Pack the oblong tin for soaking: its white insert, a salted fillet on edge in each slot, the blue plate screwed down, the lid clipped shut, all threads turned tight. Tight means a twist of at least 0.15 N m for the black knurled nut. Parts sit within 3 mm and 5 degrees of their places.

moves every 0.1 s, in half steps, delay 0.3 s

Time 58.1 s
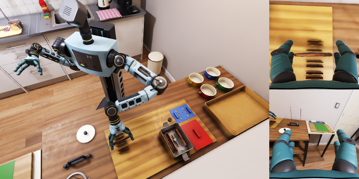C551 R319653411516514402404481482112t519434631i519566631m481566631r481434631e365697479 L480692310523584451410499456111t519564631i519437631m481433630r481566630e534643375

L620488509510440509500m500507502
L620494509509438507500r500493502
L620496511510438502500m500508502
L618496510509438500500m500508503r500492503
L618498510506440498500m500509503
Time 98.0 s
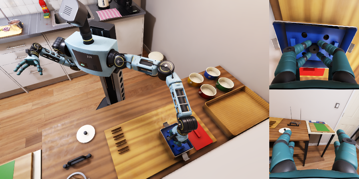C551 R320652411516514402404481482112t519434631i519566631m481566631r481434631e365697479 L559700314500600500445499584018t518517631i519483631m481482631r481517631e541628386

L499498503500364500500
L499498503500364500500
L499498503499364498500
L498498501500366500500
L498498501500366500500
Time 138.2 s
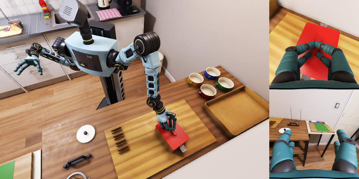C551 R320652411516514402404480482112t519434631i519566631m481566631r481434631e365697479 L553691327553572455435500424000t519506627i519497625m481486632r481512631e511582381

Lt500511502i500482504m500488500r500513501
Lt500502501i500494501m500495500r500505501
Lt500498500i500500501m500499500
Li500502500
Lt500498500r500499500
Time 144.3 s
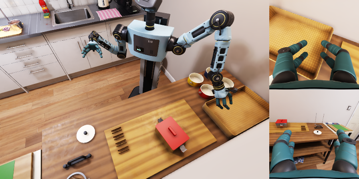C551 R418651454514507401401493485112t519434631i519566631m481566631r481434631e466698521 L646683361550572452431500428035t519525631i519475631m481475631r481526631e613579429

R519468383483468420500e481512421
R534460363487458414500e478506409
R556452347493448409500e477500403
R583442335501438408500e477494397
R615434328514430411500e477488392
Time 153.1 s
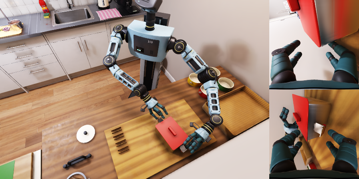C551 R541700352563550440464587535070t519457631i519543631m481543631r481457631e454657438 L575698301425534443542591500070t519543631i519457631m481457631r481543631e620661406

R515496489 L479498492
R506488499 L490488498
R497482508 L499482498
R493480514e484486498 L506478493
R491476515i500498500 L508476492
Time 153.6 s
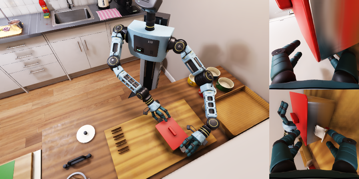C551 R546702348563550441464587535071t519457631i519544631m481543631r481457631e461657436 L569701297425534443542591500070t519543631i519457631m481457631r481543631e615663403

R492472517i500497500 L508472492
R495468513 L505468496
R498466510 L502464499
R500466504 L497464503t500499500
R503468501 L497468508
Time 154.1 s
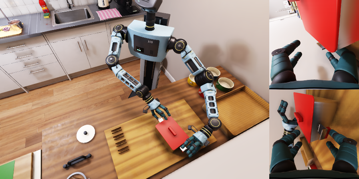C551 R544698350563550440464587535071t519457631i519544631m481543631r481457631e456654436 L571697295425534443542591500071t519544631i519457631m481457631r481543631e615661402

R503472497 L494470511
R506474493i500499500 L493474514
R506480493i500500499 L493478514
R506484493i500500499 L491484515
R506488493i500501500 L492488517
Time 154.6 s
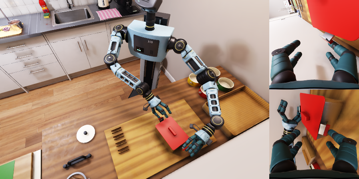C551 R545691349563550440464587535070t519457631i519543631m481543631r481457631e456651435 L570690295426534443542591500070t519543631i519457631m481457631r481543631e618658403

R505490491i500500501 L492490517
R508494492i500500501 L490492517
R508496492 L490494517
R508498492498500501500i500496501 L489496520
R507498491i500494501 L488498518
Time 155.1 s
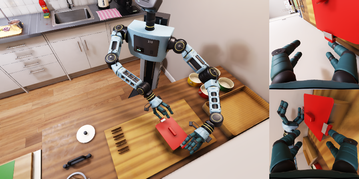C551 R546689347563550441464586535072t519457631i519545631m481543631r481457631e459650434 L569687298426534443542591499071t518544631i519457631m481457631r481543631e621656405

R508498492i500491501 Lt502496500
R505498496i500488502 L490500513
R499500507i500484502 L497500503t503494501
R491502519i500481502 L503500492
R485502531i500480502 L509500481t503493500
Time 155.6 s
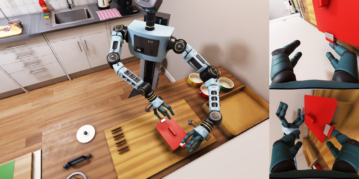C551 R547688345561552441463585537080t519457631i519554629m481543631r481457631e462649434 L569687299426534442543590497073t516546631i519457631m481457631r481543631e622656406

R481498537i500481501 L515498474t502495500
R484498529i500486501 L513498479t501499500
Ri500499500 Lt499502500
Ri500507500 Lt499503500
R502498506i500510500
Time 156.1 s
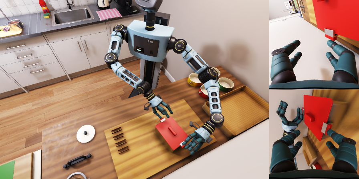C551 R544688349562551440463586535062t519457631i519536631m481543631r481457631e455650435 L570687295425534443542591499067t520540631i519457631m481457631r481543631e618657402

hold
R500498504 L498498505
R502506499 L495506509
R507512495 L493512514
R509506492 L490506517
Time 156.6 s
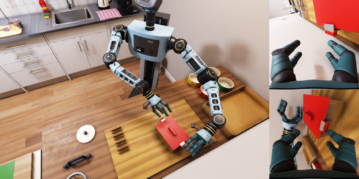C551 R544688350562550440464586535068t519457631i519541632m481543631r481457631e454650435 L571687294425534443542591500070t519543631i519457631m481457631r481543631e617657402

R509496490 L491494519
R507488491 L491486519
R507488491 L491486519
R506492489 L488492518
R510496487i500498500 L488496518
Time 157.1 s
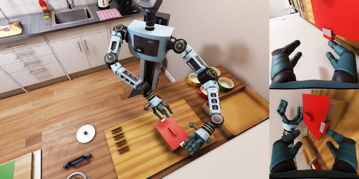C551 R546689348563550440464586535069t519457631i519542632m481543631r481457631e458650435 L569688297425534443542591500070t519543631i519457631m481457631r481543631e620657404

R509498485i500496500 L487498521
R509498485i500493500 L486500523
R509498490i500488501 Lt502497500
R505498496i500483502 Lt502495500
R498498512i500476504e495498498 L496500500
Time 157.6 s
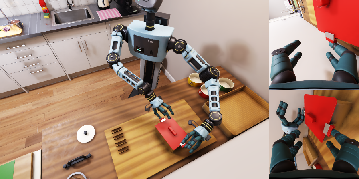C551 R547688345562552441463586536080t519457631i519553629m481543631r481457631e462649434 L569687299426534442543590498073t517546631i519457631m481457631r481543631e623656406

R488496527i500474503 L508498483t502495500
R484496538i500473502 L516498471
R478496540i500478500 L520498470t502496500
R485494531i500484499 L515496478t500501500
R493496518 Lt499502500
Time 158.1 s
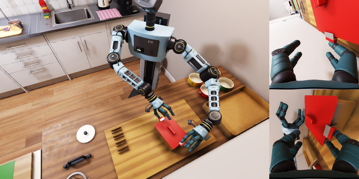C551 R546689346562551440463586535073t519457631i519546631m481543631r481457631e459648434 L569687298425534443542591499069t519542631i519457631m481457631r481543631e621657405

Ri500493500 L502498499t499503500
Ri500509501
Ri500513501
Ri500513500
Ri500509500
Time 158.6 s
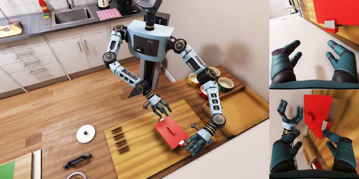C551 R544688350562550440464586535055t519457631i519528631m481543631r481457631e454649435 L571687294425534443542591500069t519542631i519457631m481457631r481543631e617658402

L498498505
Ri500503500
hold
hold
R492502508496500495500t500511500i500489500m500489500r500511500 L497496508
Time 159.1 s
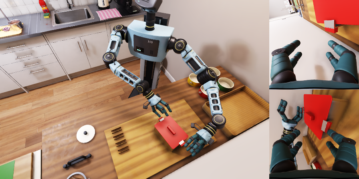C551 R544688350562550440464586535069t519457631i519542632m481543631r481457631e454649435 L571687295425534443542591500070t519543631i519457631m481457631r481543631e618658402

R488506512492502491500t500512500 L495496513500498500500
R481512517485502485500t500511500i500489500m500489500r500511500 L494496516
R478514520481502482500t500512500i500488500m500488500r500512500 L492496517500496500500
R479516518480502480500t500504499i500494499m500494499r500506499 L494496516
R482516514483504481500t500515496i500477494m500477494r500523494 L496496515500496500500
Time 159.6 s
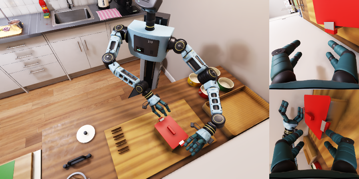C551 R543689351564545438468589531050t519467631i519534632m481534631r481466631e451653437 L570687296426534442542591500070t519543631i519457631m481457631r481543631e619658404

R487514510485504485500t500503499i500496499m500496499r500504499 L497498512
R492510506488502488500t500514496i500479493m500480493r500520493 L497498512
R500506496t500497502i500503502m500503502r500497502
R507502486496500495500t500497502i500505502m500505502r500495502
R513500479
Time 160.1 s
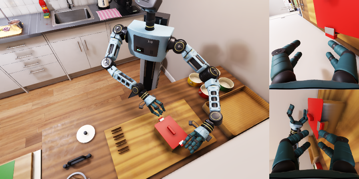C551 R540692354567528432480596520023t519480629i519518629m481518629r481482629e448668445 L569687298427535441542591501070t519543631i519457631m481457631r481543631e622657406

R516498478
R515498478
R517498479 L499498503
R517498479i500503501 L497500503500500500500
R517498479 L495500504
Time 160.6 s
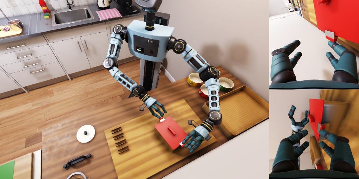C551 R542693349568526431482597518028t519477631i519521630m481523631r481477631e452666442 L569687299427534441542591501071t518544631i519457631m481457631r481543631e622657406

R518500481i500504503 Lt501498500
R519500483 Lt502497500
R520500485i500505504 Lt502495500
R520498487i500506505
Lt503493501
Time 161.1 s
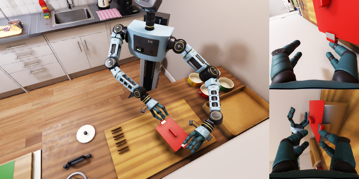C551 R543693346567527431481596519028t519477631i519521628m481523631r481477631e456663440 L571686298428534440544590499074t516547631i519457631m481457631r481543631e622657406

Lt504492501
Ri500506506 Lt504490501
Ri500506506 Lt505489501
Lt505488500
R521504498i500506506 L486504508t505488500
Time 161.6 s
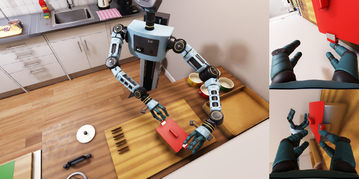C551 R543692345566528430480596520029t519477631i519522629m481523631r481477631e457662439 L571686298428535440545589497075t516548631i519457631m481457631r481543631e622657406

R523506503495492493500 L490504502t505487500e498496496
R523508514494490492500i500507505 L494504496t505487500
R516508528494488492500 L497502493t505487500
R503504538 L496500495t505488500
R493498534496494495500 L497496499
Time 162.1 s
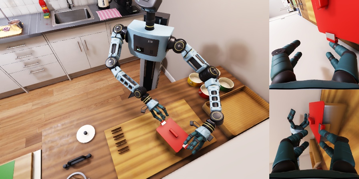C551 R543692345566527430481596520028t519477631i519521632m481523631r481477631e457663440 L572686297428535440545589498072t518545631i519457631m481457631r481543631e621656405

Ri500500499
Ri500496497 Lt501499500
Ri500495496 Lt500502500
Ri500496497 Lt500504500
Lt499505500
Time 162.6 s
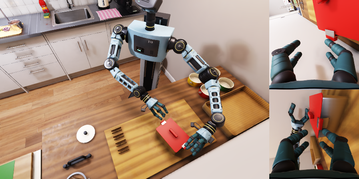C551 R543693350569524432483597517035t519477631i519528634m481523631r481477631e453667443 L572686295428534440543590500061t522534631i519457631m481457631r481543631e620656404

Ri500499499 Lt499507500
Lt499508500
Lt499509500
Lt499510500
Lt499510500
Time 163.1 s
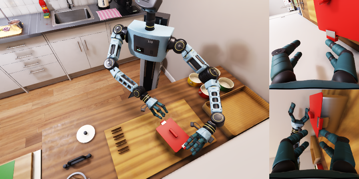C551 R543693350570524432483597517030t519477631i519523631m481523631r481477631e453666442 L571686295427534440542591501063t521536631i519457631m481457631r481543631e620656404

R494492511t500488500i500512500m500512500r500488500 L508494508t499517499i500491500m500491500r500510500
R484482524t500476500i500524500m500524500r500476500 L525478517t498513499i500490500m500490500
R474464540t500472500i500528500m500529500r500471500 L544458531t499506500r500509500
R463448551i500522500 L553436547t499499501
R464442548 L546432552t500497501
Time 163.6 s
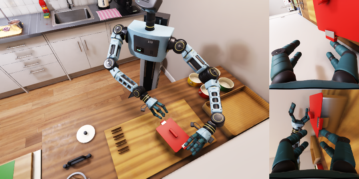C551 R542692351570524432483597517048t519467632i519531631m481531631r481469631e451667443 L573686296427535441542591501087t519554631i519452631m481452631r481548631e622656405

R475454537 L528444544t500498500
R484466524 L512462532
R487474516 L504472524
R489476514 L503474523
R489476516 L504474524
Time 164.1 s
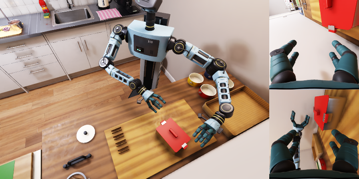C551 R536682360570524432483597517089t519447631i519553631m481553631r481447631e441669449 L581674305428535440542591501090t518553631i519447631m481447631r481552631e632645413

R490476517 L498472525
R489476516 L495472524
R489476516 L502472525e510454513
R487474516 L508472529e511464519
R488470518 L513468534e516476528
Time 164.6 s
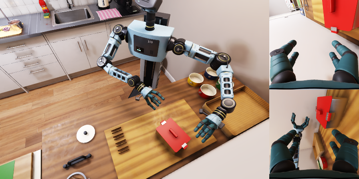C551 R534677363570524432483597517090t519447631i519553631m481553631r481447631e438668450 L582669309428535440542591501090t518553631i519447631m481447631r481552631e635636416

R487468521 L510466537e518486531
R487468521 L507466536e515488530
R485466520 L504462535
R485466520 L504462535
R488470518 L503468531500500500500
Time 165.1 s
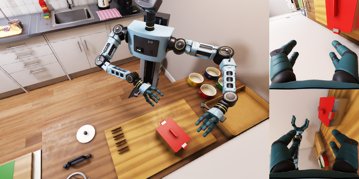C551 R532671366570524432483597517090t519447631i519553631m481553631r481447631e434667451 L584662315428534440542591501090t518553631i519447631m481447631r481552631e639629422

hold
hold
hold
hold
hold
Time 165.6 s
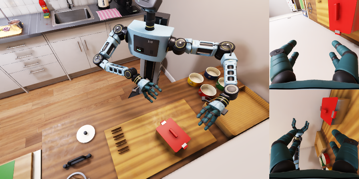C551 R529666369570524432483597517090t519447631i519553631m481553631r481447631e431665452 L584657321428534440542591501090t518553631i519447631m481447631r481552631e641625428

hold
hold
hold
hold
hold
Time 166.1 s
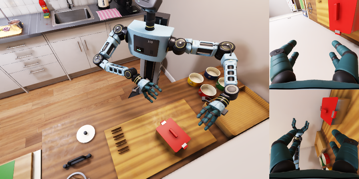C551 R529666369570524432483597517090t519447631i519553631m481553631r481447631e431665452 L584657320428534440542591501090t518553631i519447631m481447631r481552631e641626428

hold
hold
hold
hold
hold
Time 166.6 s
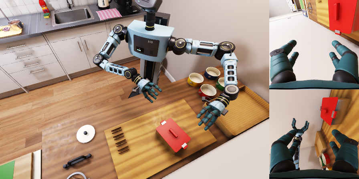C551 R529666368570524432483597517090t519447631i519553631m481553631r481447631e431665452 L584657320428534440542591501090t518553631i519447631m481447631r481552631e641626427

done
